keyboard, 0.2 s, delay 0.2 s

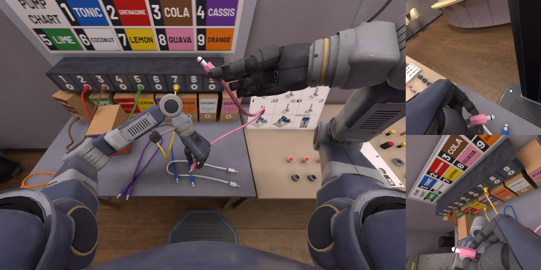R 21 137 225, -98 13 -15, -6 54 84, 4, tips 16 33 124, 16 59 125, 7 45 62, -10 43 56, -22 42 50. L -29 491 206, -11 98 -16, -85 0 53, 6, tips 14 -31 124, 16 -58 125, 6 -45 62, -10 -42 56, -22 -41 51. Base. Head 0 55. Camera 1447, 0 82 57, 100 0 0

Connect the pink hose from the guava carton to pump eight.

R> d17 f40 w3 k1 e4 l7 x4 L> a5 r12 w3 k2 q16 j3 x6
